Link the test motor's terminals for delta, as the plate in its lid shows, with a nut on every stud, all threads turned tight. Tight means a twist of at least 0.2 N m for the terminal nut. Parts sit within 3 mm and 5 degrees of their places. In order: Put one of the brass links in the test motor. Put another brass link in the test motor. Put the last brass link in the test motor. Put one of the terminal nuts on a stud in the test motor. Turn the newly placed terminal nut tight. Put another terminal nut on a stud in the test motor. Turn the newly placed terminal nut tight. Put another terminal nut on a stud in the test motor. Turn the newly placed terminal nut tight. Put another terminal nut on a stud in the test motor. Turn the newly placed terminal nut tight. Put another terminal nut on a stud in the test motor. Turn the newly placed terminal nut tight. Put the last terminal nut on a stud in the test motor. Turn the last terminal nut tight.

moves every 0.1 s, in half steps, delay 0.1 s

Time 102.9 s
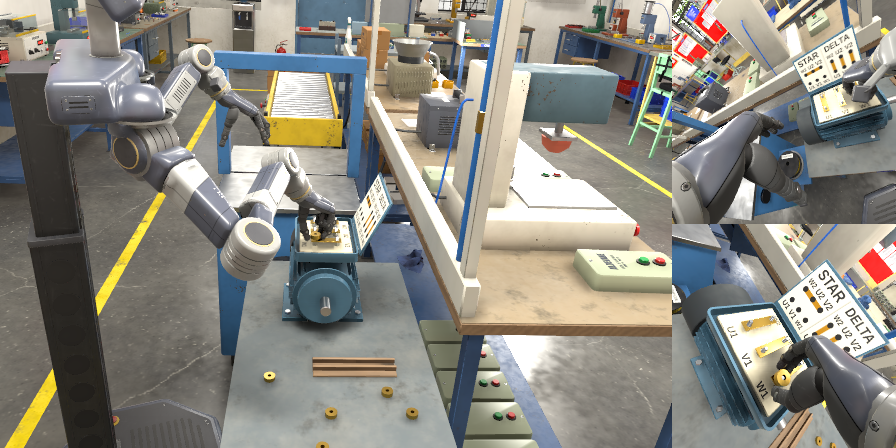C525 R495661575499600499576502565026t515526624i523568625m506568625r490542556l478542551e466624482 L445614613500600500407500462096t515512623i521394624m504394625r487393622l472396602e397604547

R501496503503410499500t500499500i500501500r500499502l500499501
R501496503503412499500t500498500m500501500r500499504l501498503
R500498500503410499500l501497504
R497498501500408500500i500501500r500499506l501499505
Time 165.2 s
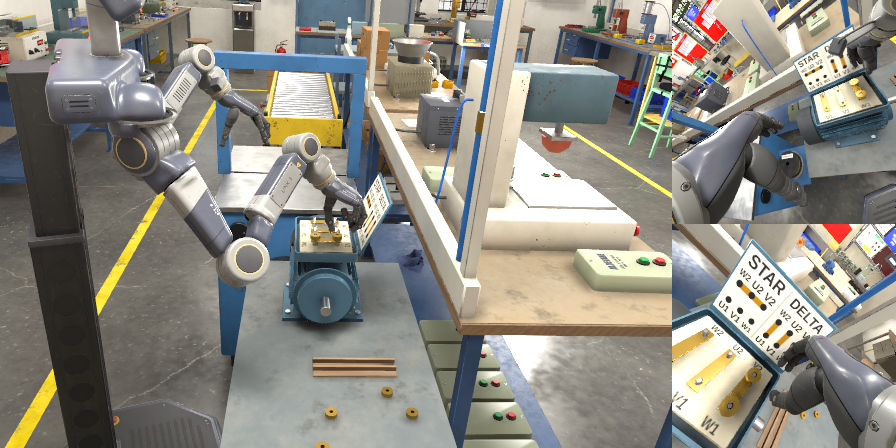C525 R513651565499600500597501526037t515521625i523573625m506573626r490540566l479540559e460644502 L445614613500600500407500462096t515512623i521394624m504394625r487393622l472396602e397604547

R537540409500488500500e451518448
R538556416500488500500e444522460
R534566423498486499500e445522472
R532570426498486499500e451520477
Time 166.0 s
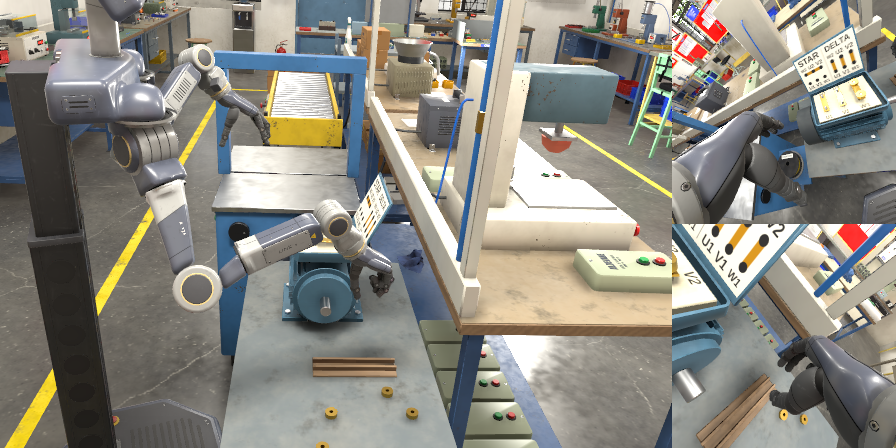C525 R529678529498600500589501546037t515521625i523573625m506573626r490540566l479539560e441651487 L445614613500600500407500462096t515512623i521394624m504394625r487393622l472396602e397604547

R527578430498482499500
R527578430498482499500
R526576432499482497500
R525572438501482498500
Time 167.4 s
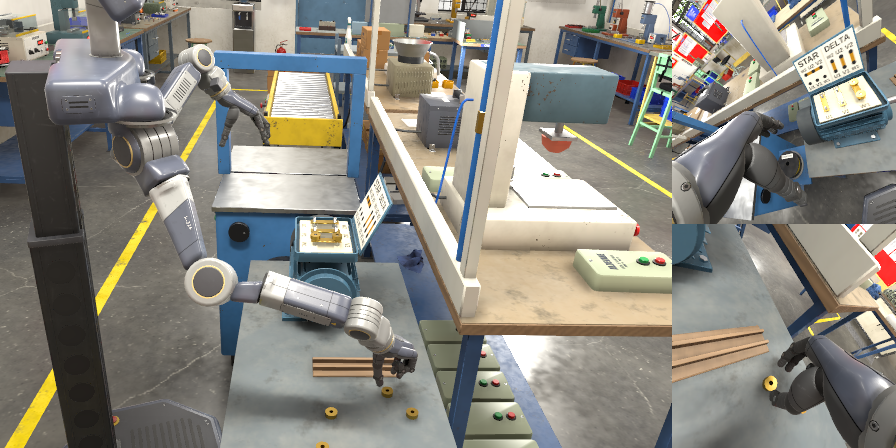C525 R541710501500600500574500567037t515521625i523573625m506573626r490540566l479539560e448645485 L445614613500600500407500462096t515512623i521394624m504394625r487393622l472396602e397604547

R498526499
R499530502
R497530501t500502500m500499500
R497524501t500507499i500498500m500497499r500500499l500501499
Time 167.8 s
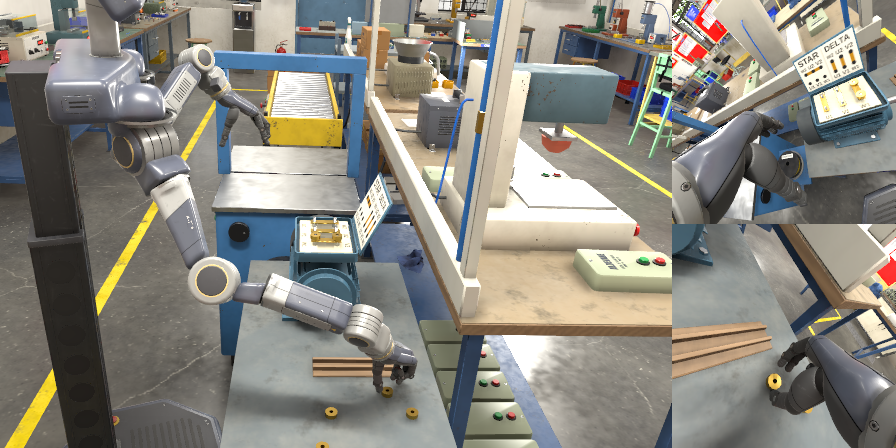C525 R541715501500600500574500567037t515521625i523573625m506573626r490540566l479539560e450645486 L445614613500600500407500462096t515512623i521394624m504394625r487393622l472396602e397604547

R497516501t500505500i500496500m500496500r500499500
R497510501t500505500i500496500m500495500r500500501
R497506501t500504500i500496500m501496500r500500501
R497502501500500500500t500504500i500496500m501495500l500500501
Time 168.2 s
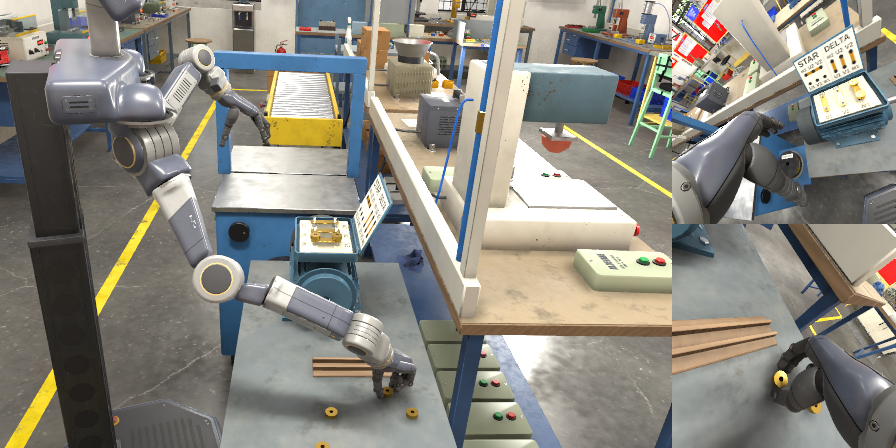C525 R541720501500600500574500567028t515526625i523569625m506569625r490540566l478540559e451645488 L445614613500600500407500462096t515512623i521394624m504394625r487393622l472396602e397604547

Rt500504500i500496500m500495500
Rt500504500i500495500m500495500
Rt500499500i500495500m499500500
Rt500505499i500499500m500498499r500500499l501500499
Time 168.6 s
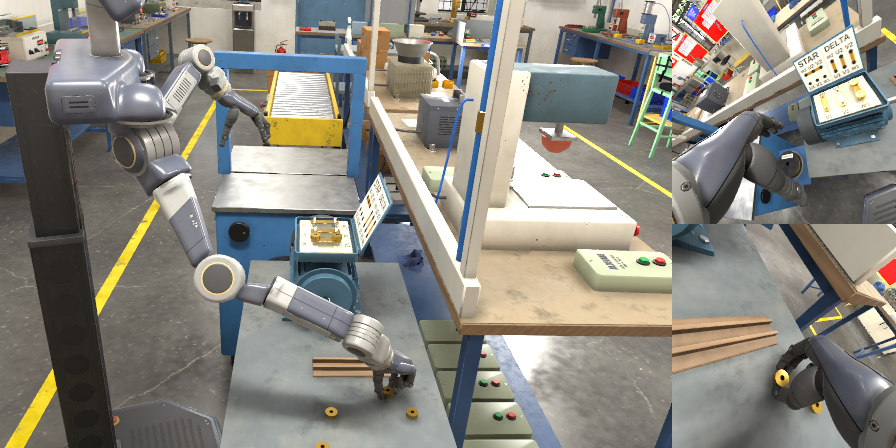C525 R541721501500600500574500567021t515529625i523565626m506565626r490540566l478540560e451645488 L445614613500600500407500462096t515512623i521394624m504394625r487393622l472396602e397604547

Rt501511497i500498499m500496498r500500497l501500498
Rt501514496i499497498m500495498l501500497
Rt501509497r500500497
R497496501t501509498i499494499m500494499r500500497l500500498
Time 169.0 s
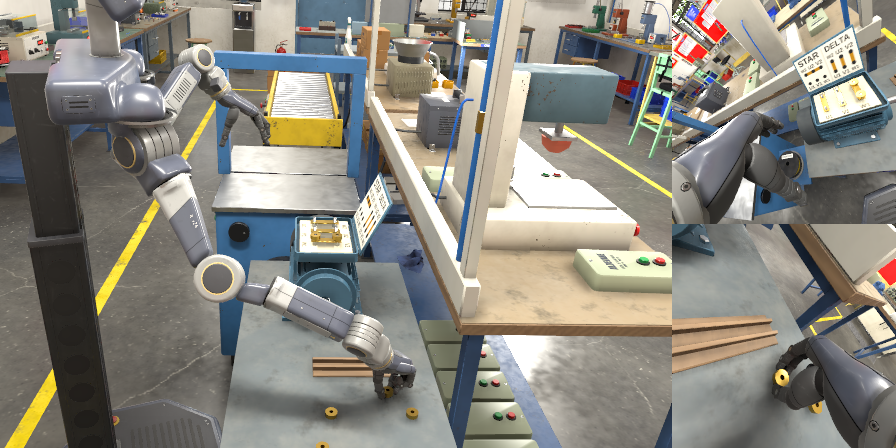C525 R541721501500600500574500567019t515530624i524565625m506564625r490540564l479540558e451645488 L445614613500600500407500462096t515512623i521394624m504394625r487393622l472396602e397604547

R497490501m500494498r500500497l500500498e502494492
R497482501r500500497l500500498e500494488
R497470501t501511497r500500497l501501498e495498488
R496464503l500501498
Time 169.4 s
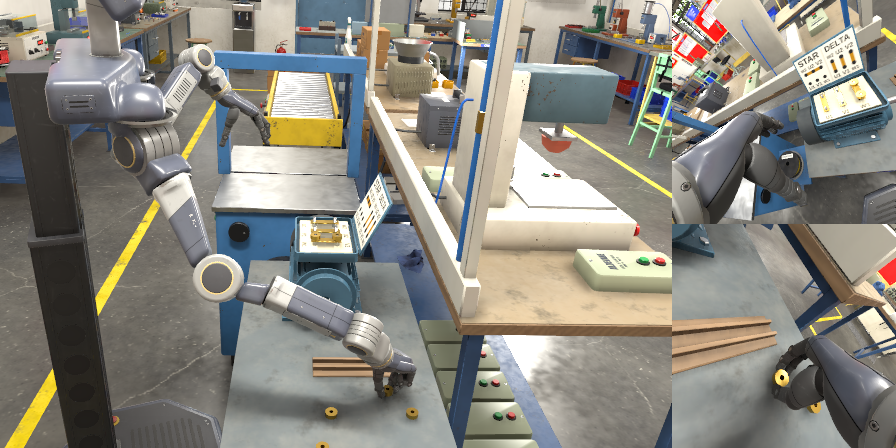C525 R541719500500600500574500567019t515530625i524565626m506563625r490540561l479540555e451644487 L445614613500600500407500462096t515512623i521394624m504394625r487393622l472396602e397604547

R497460501t501512497r500501497l500501498
R497462501l500500498
R497476501l500501498
Ri499494498r499501499
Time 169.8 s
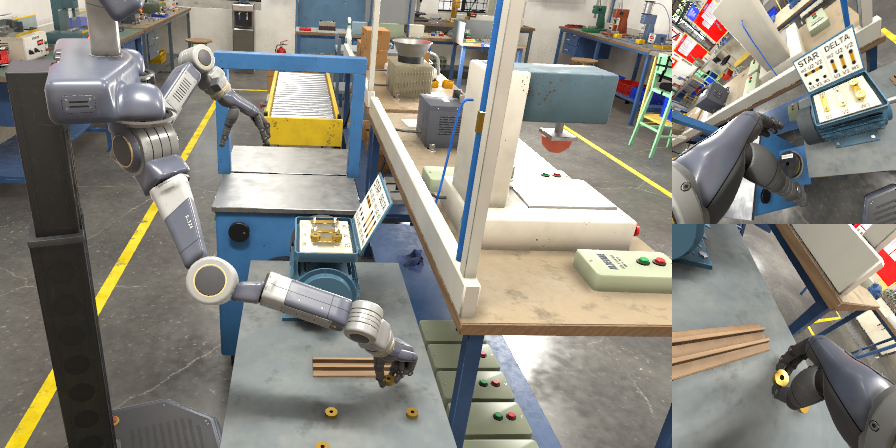C525 R541711501500600500574500567019t515530625i524565626m506563625r491541558l479541553e449645484 L445614613500600500407500462096t515512623i521394624m504394625r487393622l472396602e397604547

Rt501512497
Rm500494498r499501499
Rt501513496r500502499
R497496501
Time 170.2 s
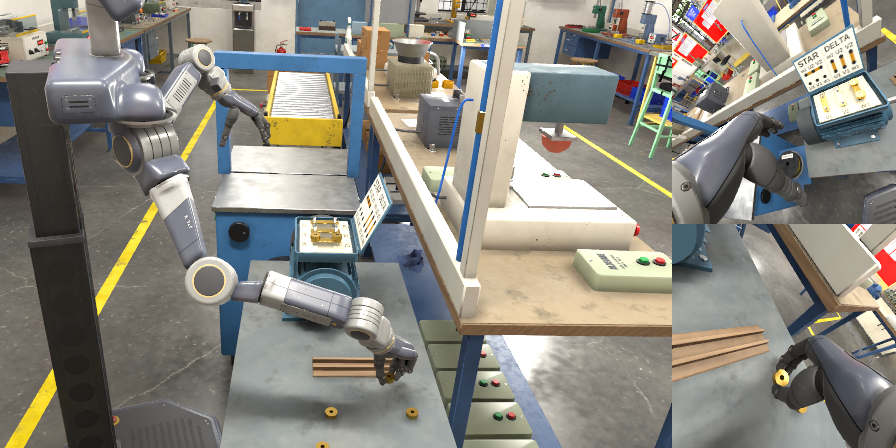C525 R541711501499600500574500567019t515530625i523565625m506563625r490542557l478542551e448645484 L445614613500600500407500462096t515512623i521394624m504394625r487393622l472396602e397604547

R493482512500490500500
R483462530500476500500
R475444548500464500500i499493498
R469432560500456500500t501513496
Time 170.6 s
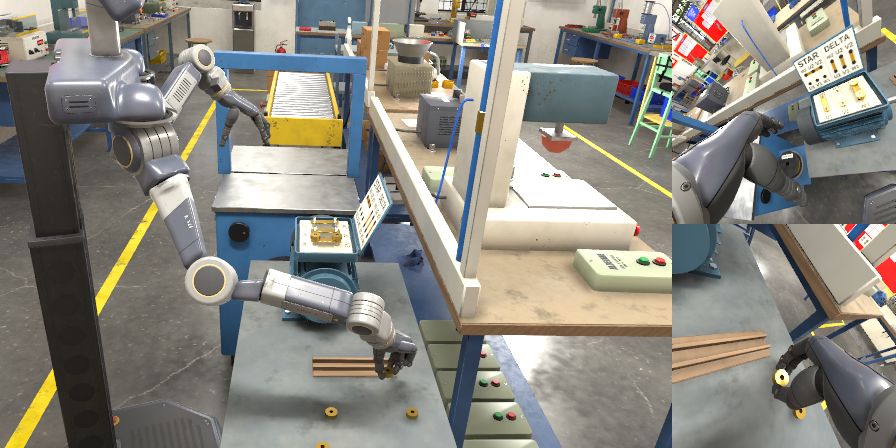C525 R540707504499600500568500573019t516530624i524565625m507564625r490543556l478542551e448644484 L445614613500600500407500462096t515512623i521394624m504394625r487393622l472396602e397604547

R464428569500450500500
R460430572500448500500e520482493
R459430573500448500500e525480496
R459432573501450503500e531478501
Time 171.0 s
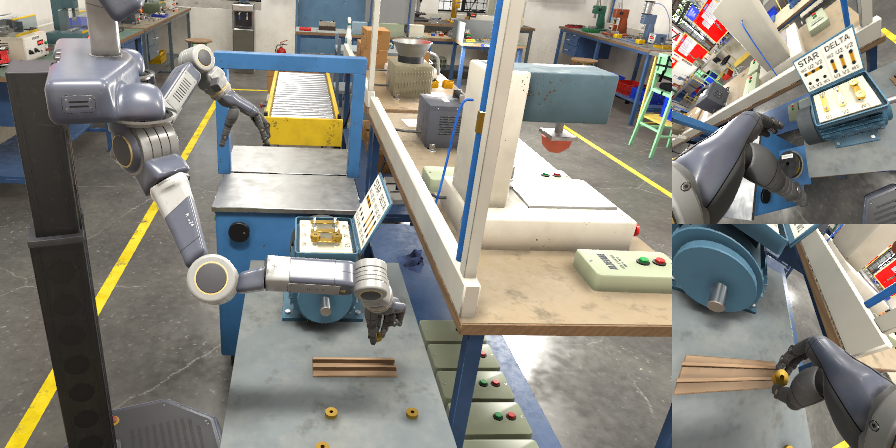C525 R533692518500600499538501592019t516530624i524565625m507564625r490543556l478542551e450642482 L445614613500600500407500462096t515512623i521394624m504394625r487393622l472396602e397604547

R459432573501450503500e535476508
R459432573500448500500e539474512
R459432573500448500500e541470516
R457432572502448501500e543468522
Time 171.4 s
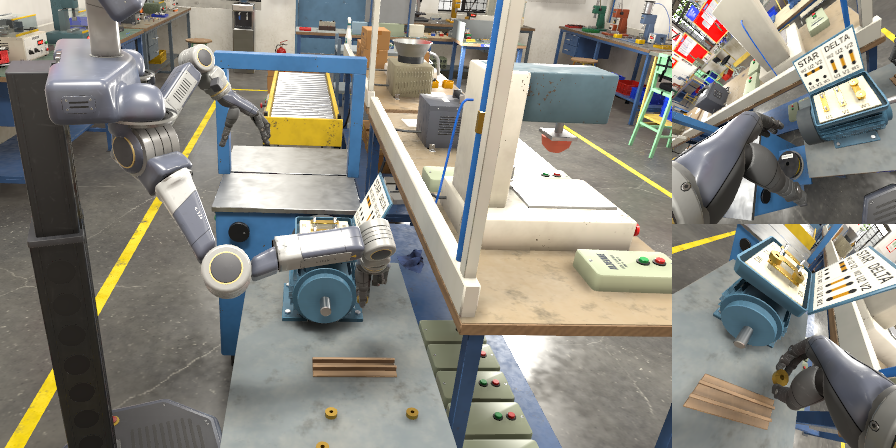C525 R525678534500600499500501600019t516530624i524565625m507564625r490543556l478542551e457637483 L445614613500600500407500462096t515512623i521394624m504394625r487393622l472396602e397604547

R458430571502450501500e545466525
R459428569500450500500
R459430569500450500500
R457434572499450502500
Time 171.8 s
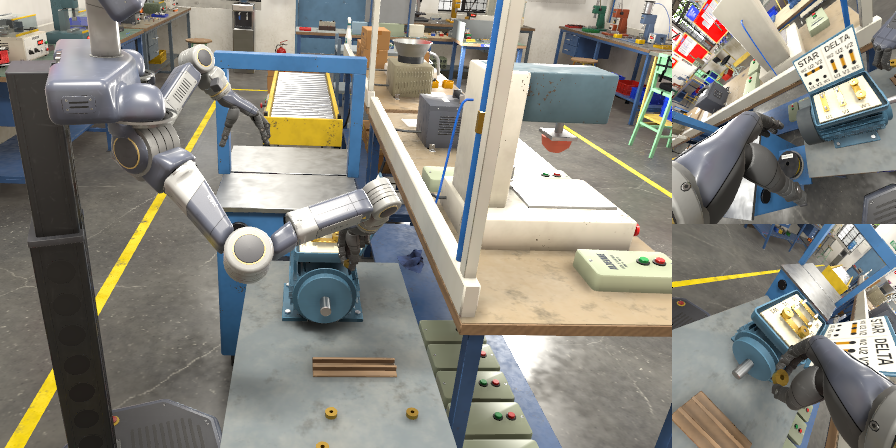C525 R516663549501600499462501593019t516530624i524565625m507564625r490543556l478542551e466630488 L445614613500600500407500462096t515512623i521394624m504394625r487393622l472396602e397604547

R454444578499450502500
R452454583502450501500e542458560
R450468586502450501500e539450558
R450484589500450500500e533458573
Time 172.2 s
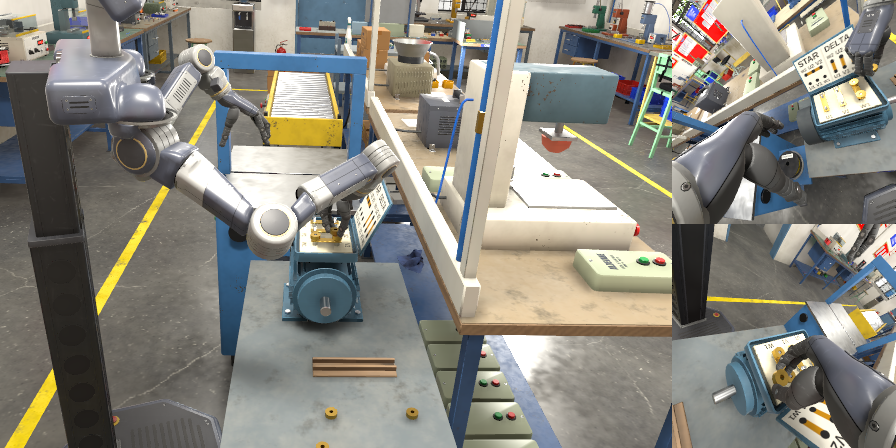C525 R507651566500600499430501571019t516530624i524565625m507564625r490543556l478542551e476622500 L445614613500600500407500462096t515512623i521394624m504394625r487393622l472396602e397604547

R454498582500454500500e521474578
R460510572500460500500e512484573
R468518553500468500500
R477520537502476501500
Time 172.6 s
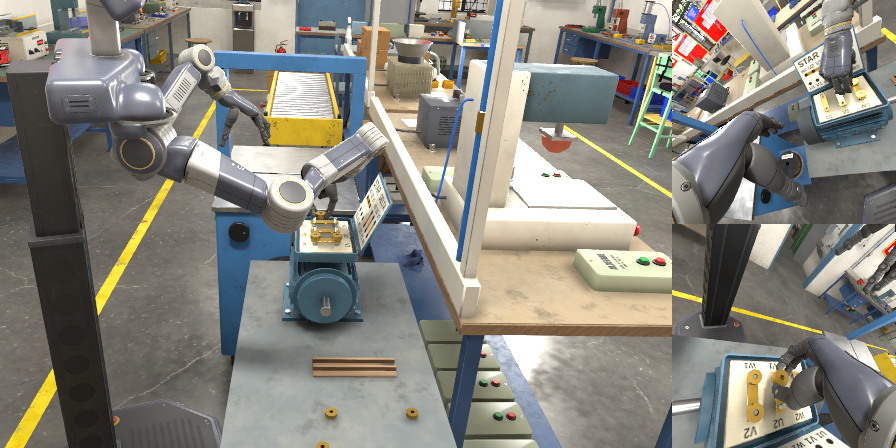C525 R498650584500600499410501543019t516530624i524565625m507564625r490543556l478542551e481615516 L445614613500600500407500462096t515512623i521394624m504394625r487393622l472396602e397604547

R486522522502486501500
R492522510501494498500
R496516503
hold
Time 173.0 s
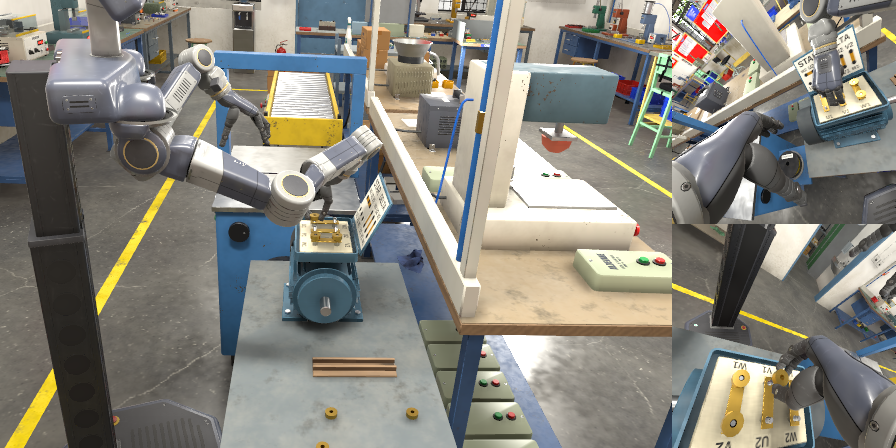C525 R495655589500600500405500531019t516530624i524565625m507564625r490543556l478542551e481616522 L445614613500600500407500462096t515512623i521394624m504394625r487393622l472396602e397604547

R497500501500500500500
R497498501
hold
R497500501t501513497m499493497
R498504499
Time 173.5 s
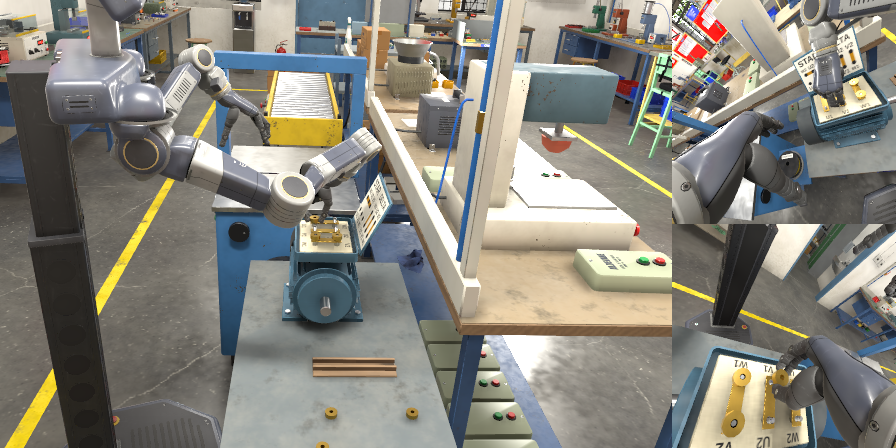C525 R495656589500600500405500531019t516530624i524565625m507564625r490543556l478542551e481616522 L445614613500600500407500462096t515512623i521394624m504394625r487393622l472396602e397604547

R498510499
R498510499
R497510501
R497510501
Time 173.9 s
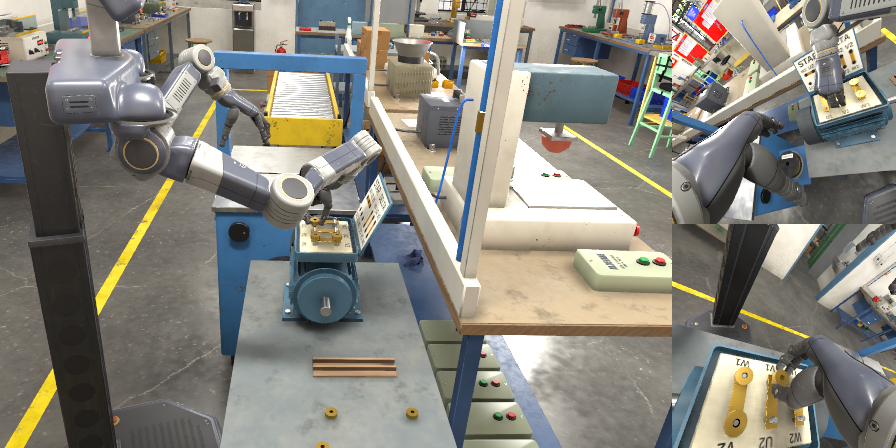C525 R495658589500600500405500531019t515530625i523565625m506563625r490543556l478542551e481617522 L445614613500600500407500462096t515512623i521394624m504394625r487393622l472396602e397604547

R496508503
hold
R497500501
hold
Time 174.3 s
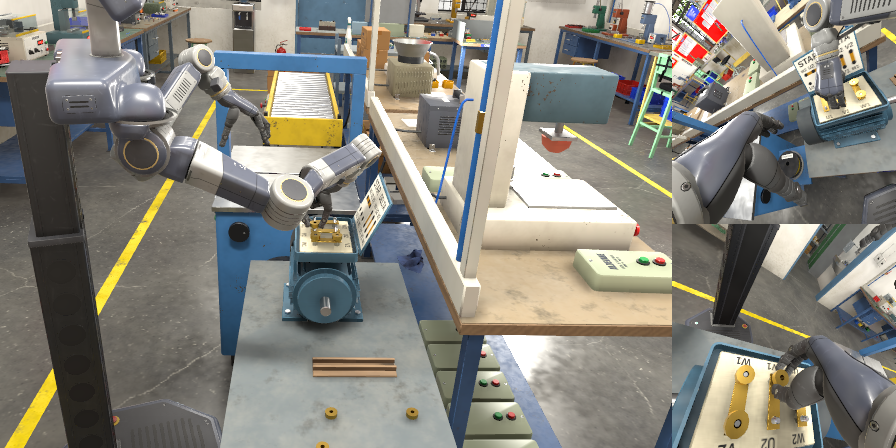C525 R495660589500600500405500531018t515530625i523565625m506563625r490543556l478542551e480618522 L445614613500600500407500462096t515512623i521394624m504394625r487393622l472396602e397604547

hold
hold
hold
R498498499
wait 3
R497502501
R497504501500508500500
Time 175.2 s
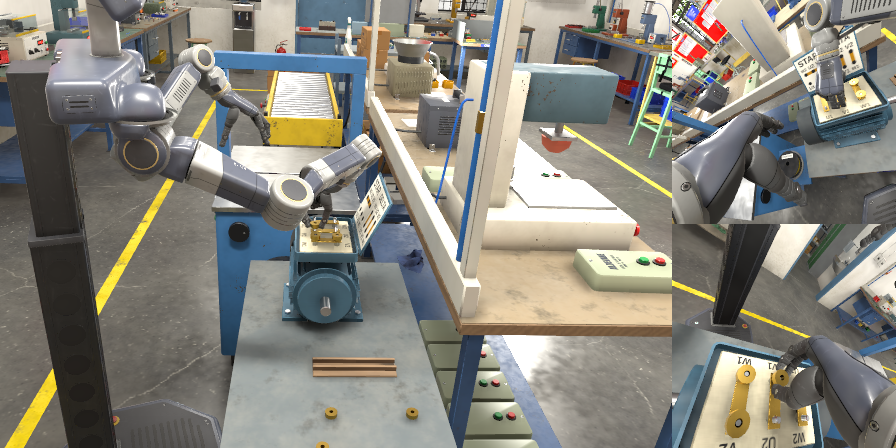C525 R495660589500600500405500531018t515530625i523565625m506563625r490543556l478542551e480618522 L445614613500600500407500462096t515512623i521394624m504394625r487393622l472396602e397604547

R496504500498548499500
R497502498498594499500e477546418
R497500498500614500500
R497500498502618501500
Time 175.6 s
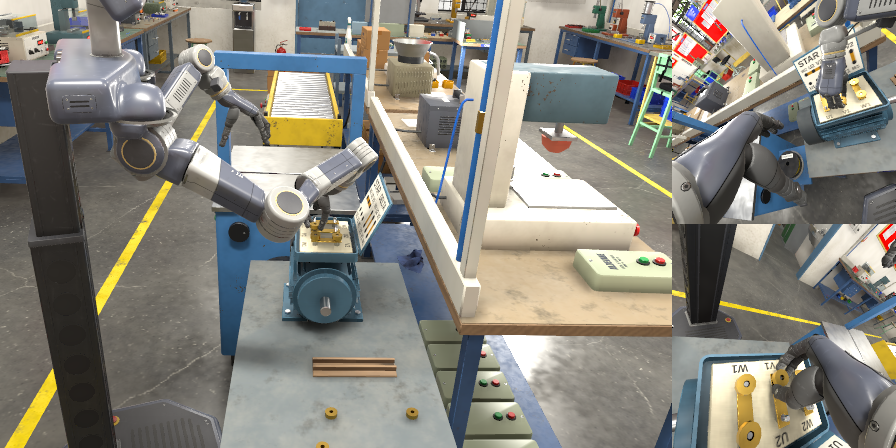C525 R495661589501600499422501563018t515530625i524565625m506563625r490543556l478542551e478623513 L445614614500600500407500462096t515512623i521394624m504394625r487393622l472396602e397604547

R497500498500616500500
R496500500500614500500e451546448
R496500500500612500500
R496500500500610500500
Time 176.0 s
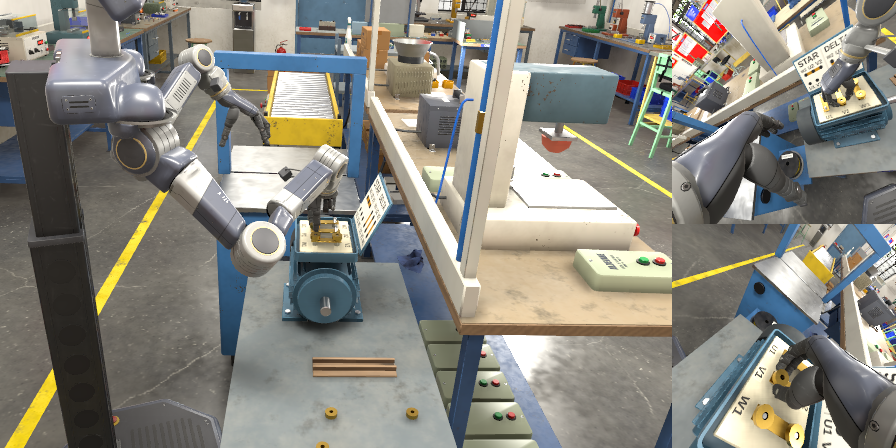C525 R495661589499600499498501600018t514531625i524565625m506564625r490543556l478542551e467635498 L445614613500600500407500462096t515512623i521394624m504394625r487393622l472396602e397604547

R495500502498610499500
R495500502498610499500
R495500502498614499500
R495500502498618499500
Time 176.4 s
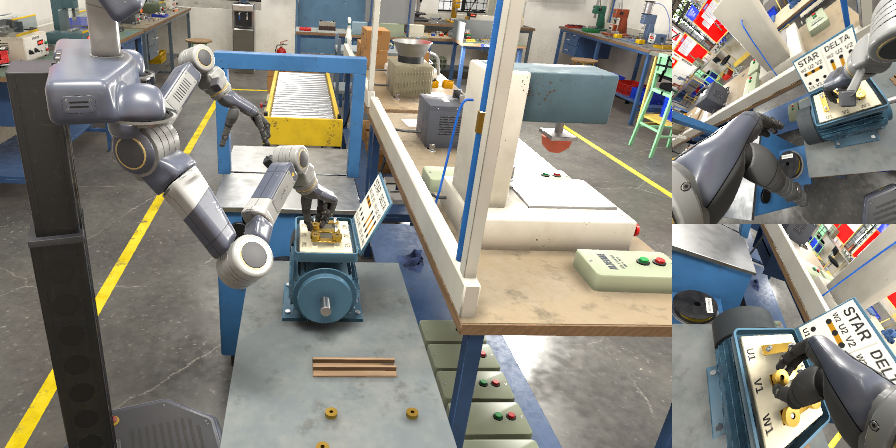C525 R494661589499600500572501569018t514531625i524565625m506564625r490543556l478542551e461643501 L445614613500600500407500462096t515512623i521394624m504394625r487393622l472396602e397604547

R495500502498598499500e513498580
R495500502498564499500
R496500500498544499500
R496500500497538501500
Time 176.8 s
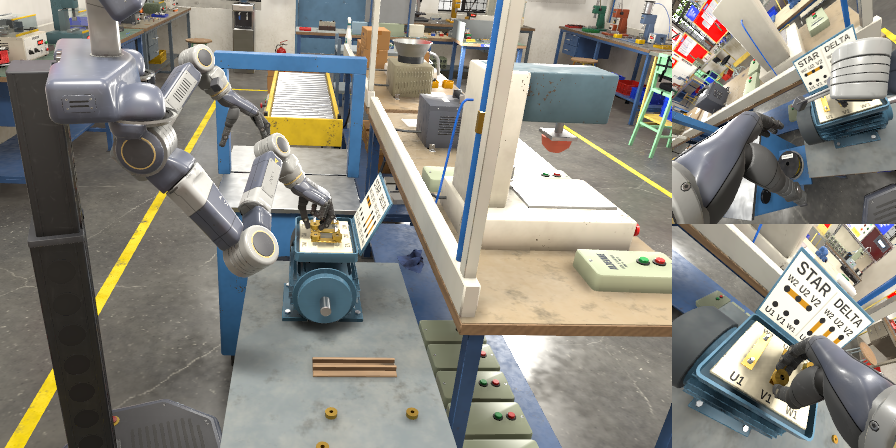C525 R494661589499600502600501507018t514531625i524565625m506564625r490543556l478542551e462644516 L445614613500600500407500462096t515512623i521394624m504394625r487393622l472396602e397604547

R496500503497536501500
R495498504497534501500e519480531
R495498504498532499500t502509498i499494499m500496499e556438511
R497500501498518499500t501502500i500498500m500498500e552440497
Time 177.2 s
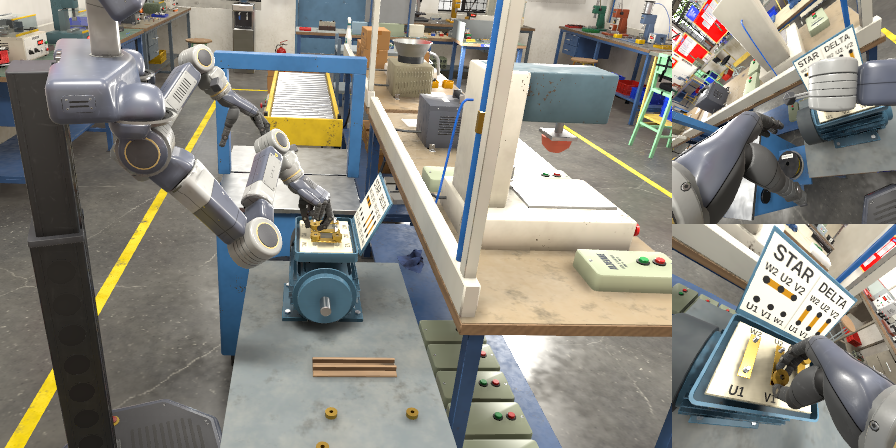C525 R494660589499600501598501479018t514531625i524565625m506564625r490543556l478542551e464642524 L445614613500600500407500462096t515512623i521394624m504394625r487393622l472396602e397604547

R499498497499494502500t501499500i500501500m500500499
R498498499499446502500t501498500i500503500m500502500e508492445
R498500499500404500500t500497500i500504500m500503500
R498498499500386500500t500495500i500504500m500504500e494490387
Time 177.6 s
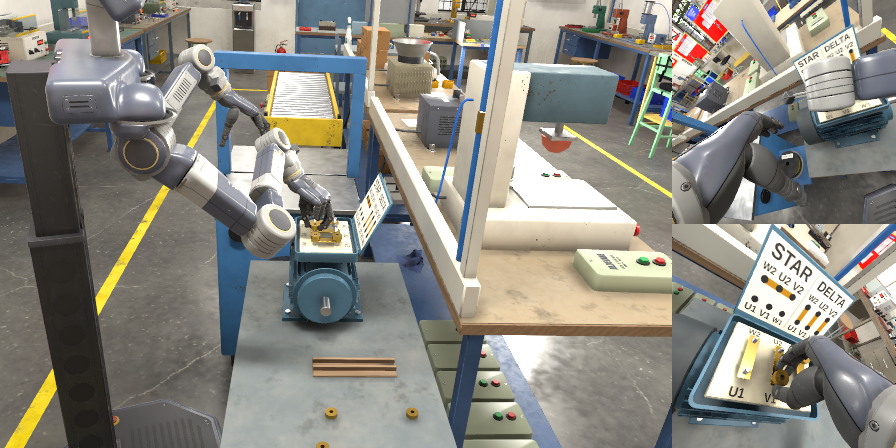C525 R494660589499600500599501488022t515529625i524567626m506565625r490543556l478542551e471634518 L445614614500600500407500462096t515512623i521394624m504394625r487393622l472396602e397604547

R497498498500384500500i500502500m500504500r500499502l500498504
R498498499500388500500m500502500r500498506l500499503
R497498501502394501500r500499504l501497504e497470432
R499498502502398501500m501500500r500497504l501499504
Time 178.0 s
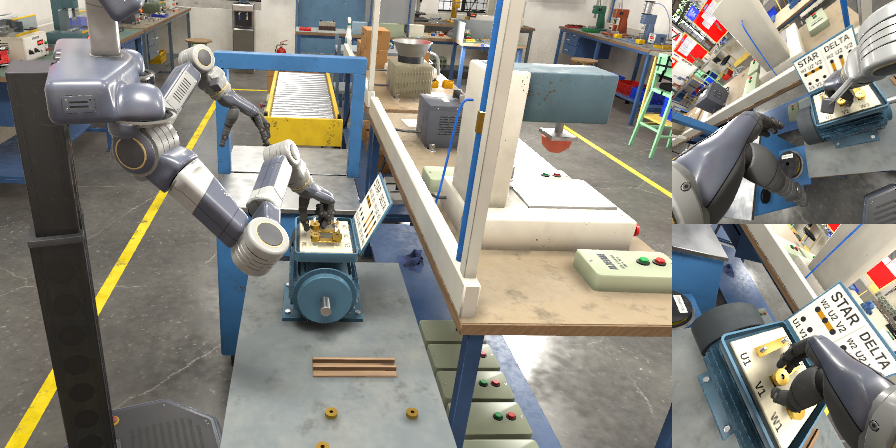C525 R494661589499600499574502567030t514524625i524570626m506570625r490542558l478540554e469631497 L445614613500600500407500462096t515512623i521394624m504394625r487393622l472396602e397604547

R499498502502402501500r500498504l501499504
R499498502502404501500
R499498502502404501500l500500502
R499498502500402500500r500501502
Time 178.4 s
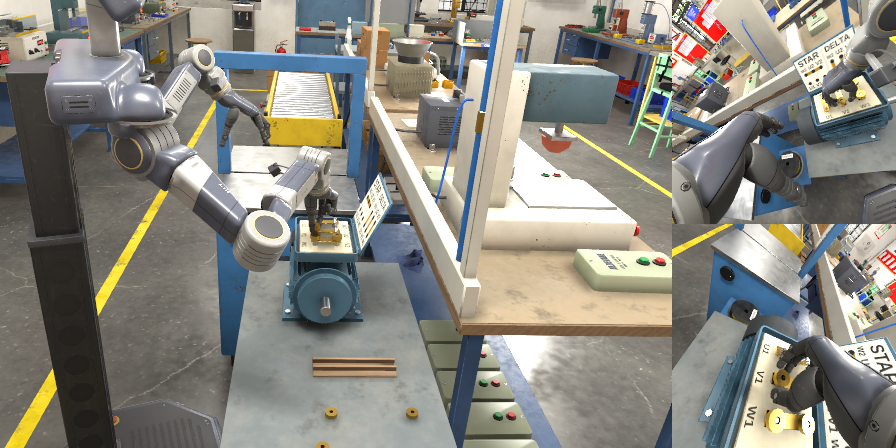C525 R494661589499600499509502600030t515524625i524570626m507570625r490539564l479539558e472624492 L445614613500600500407500462096t515512623i521394624m504394625r487393622l472396602e397604547

R499498502501394498500
R499498502502384501500t500505500i500495500m500496500e538462588
R496498503502382501500t500506500i500494500m500495500
R496498503501386498500m500495500
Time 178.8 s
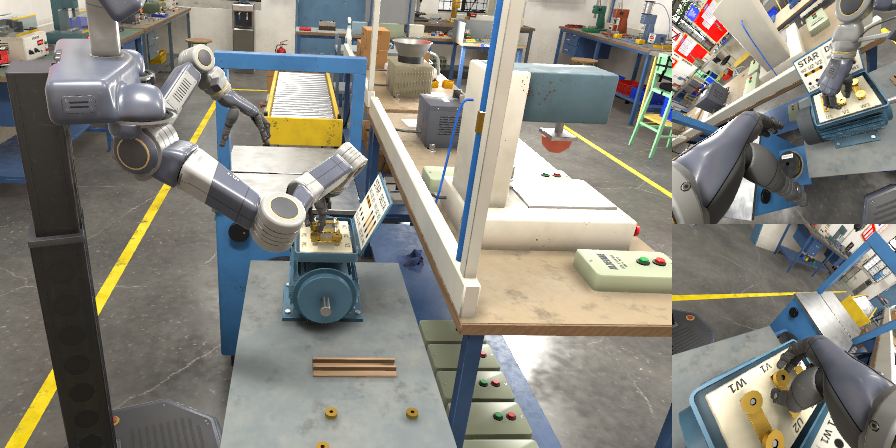C525 R495661589500600499435501576029t515525625i524569626m507569625r490540566l479539559e479619505 L445614613500600500407500462096t515512623i521394624m504394625r487393622l472396602e397604547

R496498503500426500500t501505498i500497499m500498499
R496496503500472500500t500503499i500499500m500498500e506482531
hold
Rt500505499i499498500m500499500
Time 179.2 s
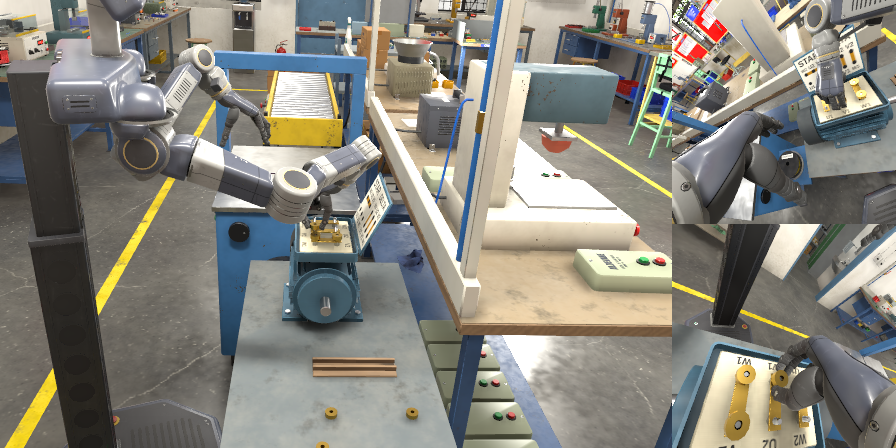C525 R495660589500600500405500531021t515528625i524564625m507564625r490540566l479539559e482612520 L445614614500600500407500462096t515512623i521394624m504394625r487393622l472396602e397604547

Rt501510498i499495499m500497499r500500498l500500498
Rt502512497i499494498m499496498r500500497l501500497
R497500501498524499500t502509498i500496499m500497499
R498500499498570499500t502507498i500497499m500498499r500500497l501501497
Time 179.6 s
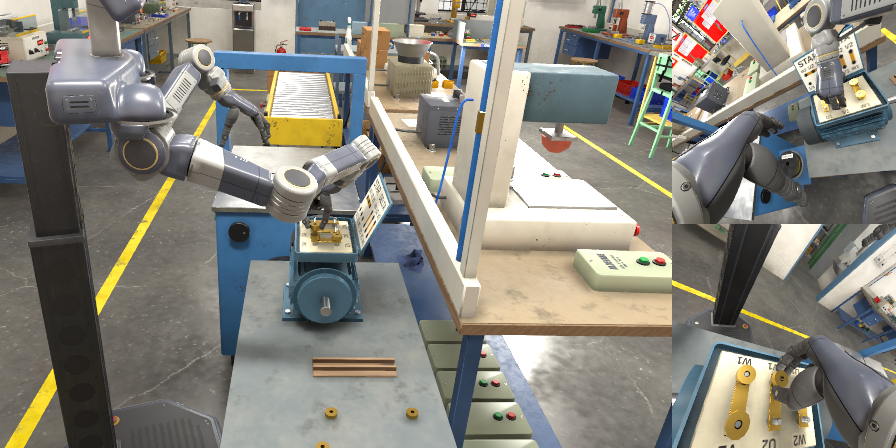C525 R495660589500600500405500531020t514529625i524563626m506563625r490540564l479539558e483612520 L445614613500600500407500462096t515512623i521394624m504394625r487393622l472396602e397604547

R497500498500604500500i500498499m500499499r500500497e478540401
R497500498501616498500t502506499l500501498
R497500498500616500500i499497499r500501498
R496500500500610500500t503510498i499495499m500496499l500501498e463528427
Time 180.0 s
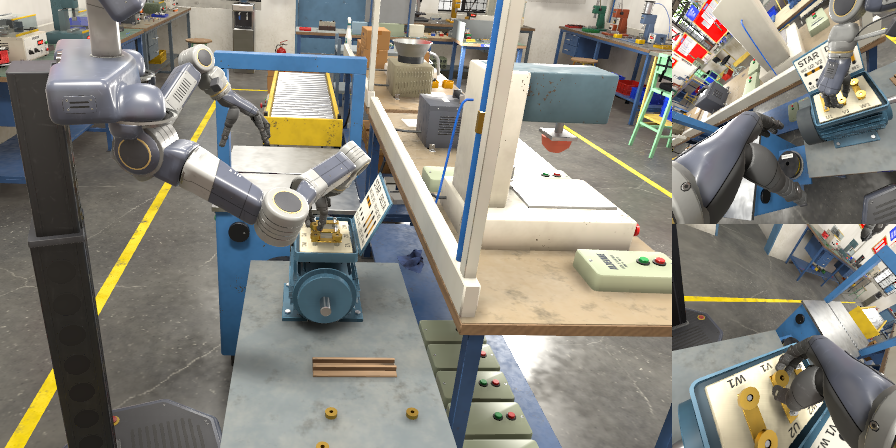C525 R495661589500600499445501583020t514529624i524564625m506564625r490540561l479540555e478619502 L445614613500600500407500462096t515512623i521394624m504394625r487393622l472396602e397604547

R495500502501604498500t503513497i498493498m500494498r500501498e462538454
R495500502501600498500t503512497r499501498l500501498
R495498502500596500500t503511497i499493498r499501498
R495500502500596500500t503509498i500495499m500496499r500501498l500501498
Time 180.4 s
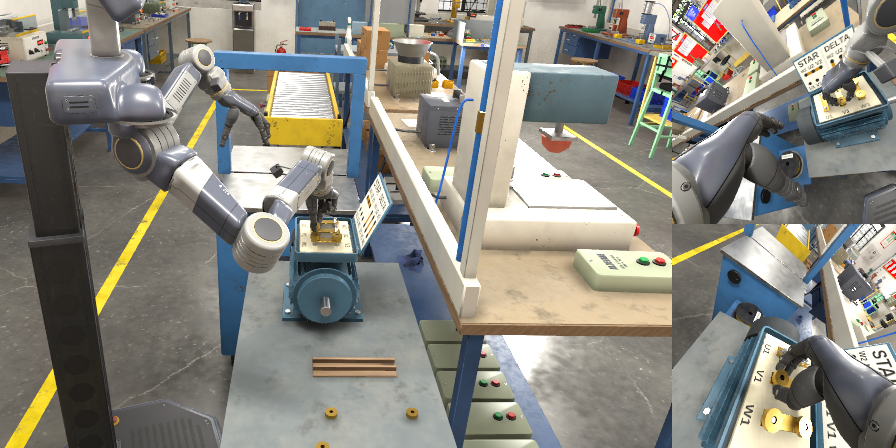C525 R494661589499600499521501598019t514530624i523564625m506564625r490541558l479541553e470627491 L445614613500600500407500462096t515512623i521394624m504394625r487393622l472396602e397604547

R495500502498600499500t503508498r500501498
R496500503498606499500t503507498
R496500503498612499500t503506499i499495499m500497499
R496500503498616499500t503505499i499496499m500498499r500500501l500499501e514510606
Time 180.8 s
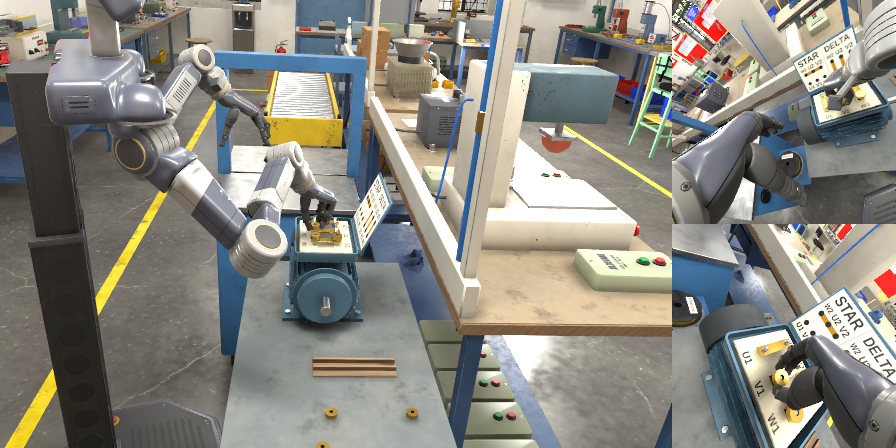C525 R494661589498600500582501557019t514530624i524564626m506564625r490542556l478542551e469633499 L445614613500600500407500462096t515512623i521394624m504394625r487393622l472396602e397604547

R496500503498616499500e517494613
R496498503497602498500t502503499i499498499
R496498503497558498500t500501500i500499500m500499500r500500499l500501500
R497500501498502499500t500499500i500501500m500501500l500501499
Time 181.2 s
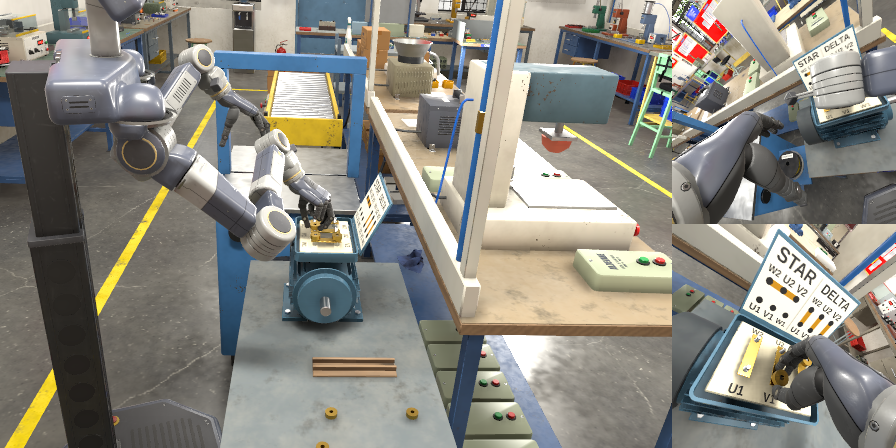C525 R494661589499600501596501473020t514529624i524564626m506564625r490542557l478541552e471634523 L445614613500600500407500462096t515512623i521394624m504394625r487393622l472396602e397604547

R498500499498442499500t500498500i500503500m500502500e505494446
R497500498497402501500t500497500i500504500m500504500
R497498498497386501500t500496500i500505500m500504500e495488390
R498498499500382500500m500503500
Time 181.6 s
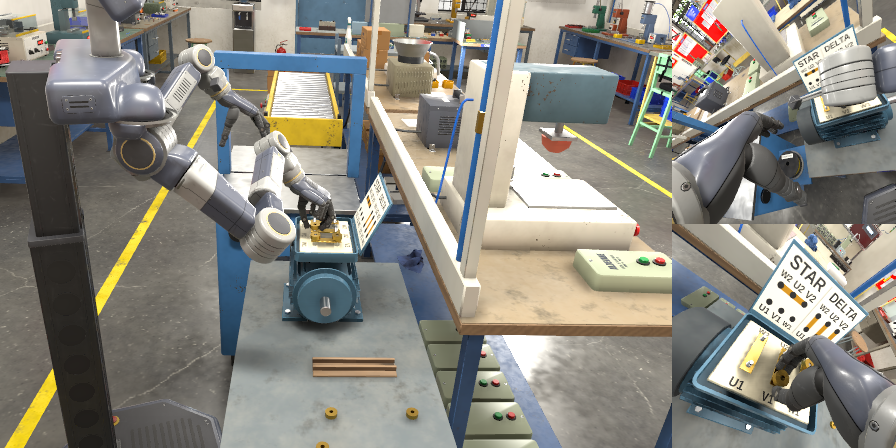C525 R494661589499600500599501511025t514527625i524567626m506567625r490542556l478542551e471634512 L445614613500600500407500462096t515512623i521394624m504394625r487393622l472396602e397604547

R498498499502388501500m500501500r500499504l500500501e489476409
R497498501502394501500l501497503
R499498502501400498500t501500500i500499500r500497505l501498506
R499500502503404499500r500499505l501499503
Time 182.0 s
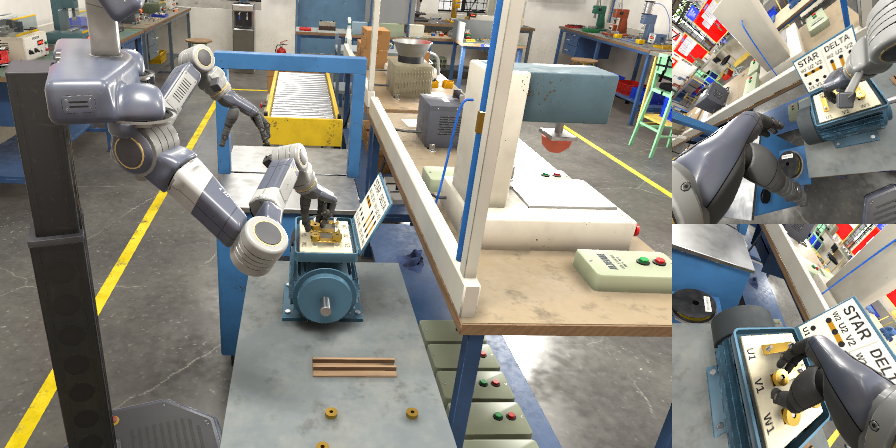C525 R494661589499600499558502581031t514524625i524570626m506570625r490541559l478541552e470629493 L445614613500600500407500462096t515512623i521394624m504394625r487393622l472396602e397604547

R500498500502404501500r500500504l500500502
R500498500500404500500r500501503l500500502
R499498502500400500500r500500502
R498498503500392500500r500500502
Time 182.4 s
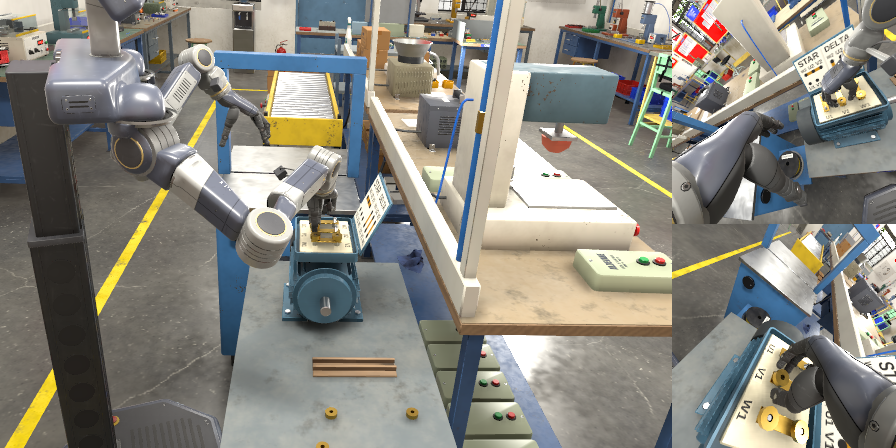C525 R494661589500600499490501599030t515524625i524569626m506570625r490540564l478540556e473623493 L445614613500600500407500462096t515512623i521394624m504394625r487393622l472396602e397604547

R498498503500386500500t500505500i500495500m500496500l501499502e541460591
R496498503500382500500t500506500i500494500m500495500
R496498503502388501500m500495500
R496498503502430501500t500504499i499497499m500498499
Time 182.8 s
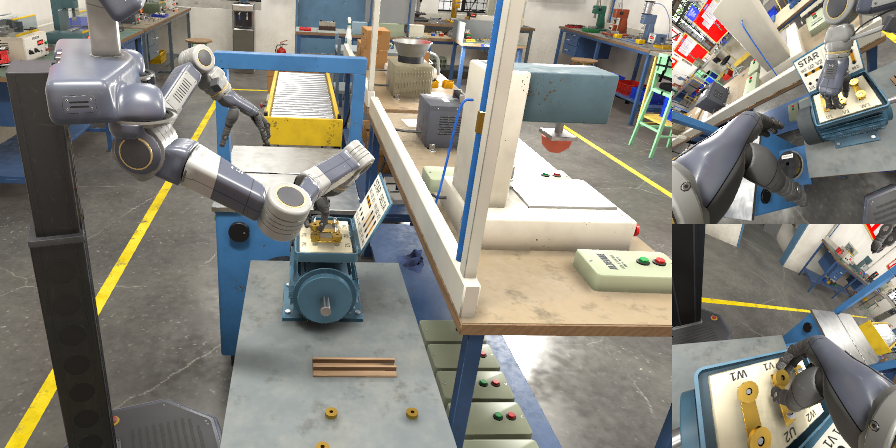C525 R495661589501600499419501558024t515527625i524566626m506567625r490540566l479539559e481616512 L445614613500600500407500462096t515512623i521394624m504394625r487393622l472396602e397604547

R497498501500476500500t501513496i499494498m500495498r500500498l500501499
Rt501521493i498491497m499492497r500500497l500500497e503490504
hold
Ri499491497r500500497l501500497
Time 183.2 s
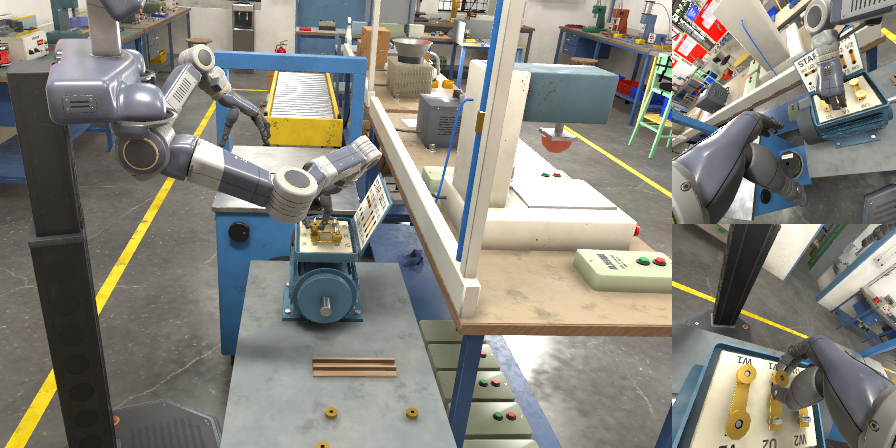C525 R495661589500600500405500531019t516529624i524563625m506563624r490540564l479539558e482612520 L445614613500600500407500462096t515512623i521394624m504394625r487393622l472396602e397604547

R497498501498508499500t500515496i499492498m500494498r500500497
R497498501499550497500t500514496i499493498l501501498
R496500500499594497500m500495498r500500497l500500498e481538407
R497500498501614498500t500513496i499494498l500500498
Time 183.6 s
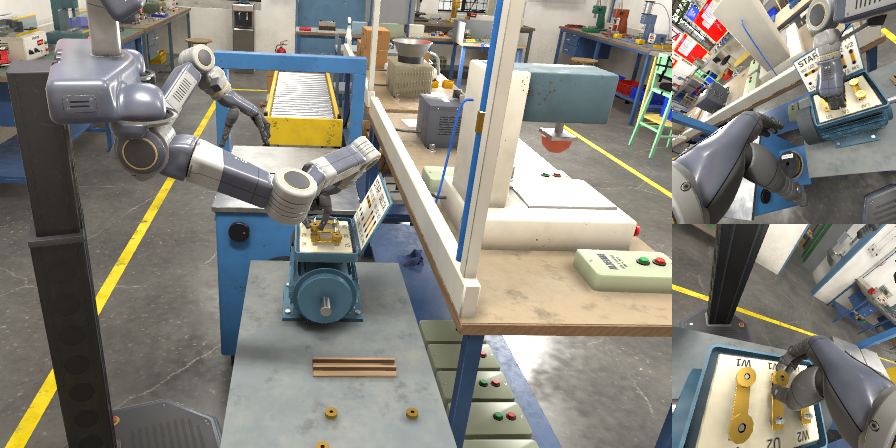C525 R495661589501600499411501545018t516529624i524563625m506563625r490540561l479539555e482614516 L445614613500600500407500462096t515512623i521394624m504394625r487393622l472396602e397604547

R498498499502618501500r500500497l500500498e464538404
R497498501502614501500l500501498
R496500503500606500500t503513497m500493498r499501498e462536445
R497498501500600500500e465540472
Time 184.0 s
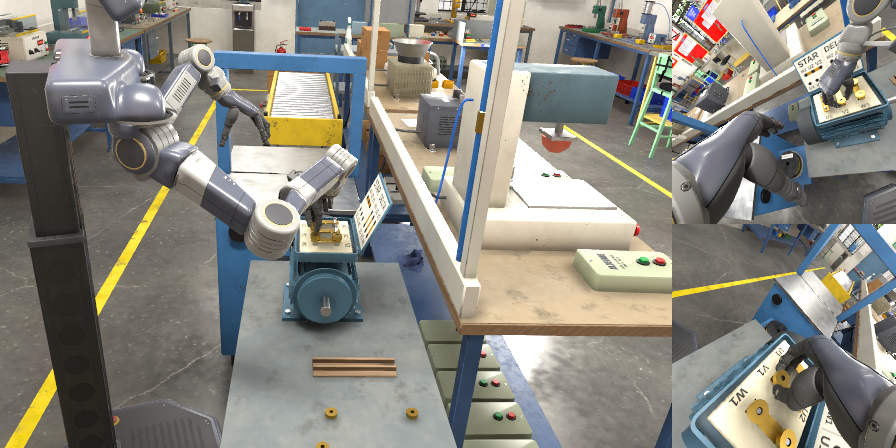C525 R494661589500600499476501597018t514530624i524563625m506564625r491540558l479540552e474622495 L445614613500600500407500462096t515512623i521394624m504394625r487393622l472396602e397604547

R497498501500598500500
R497500501500598500500m500493497r500501499l500501500
R497500501498600499500t502511497i499495499m500494498
R497500501498602499500t502509498m500495498r500502499
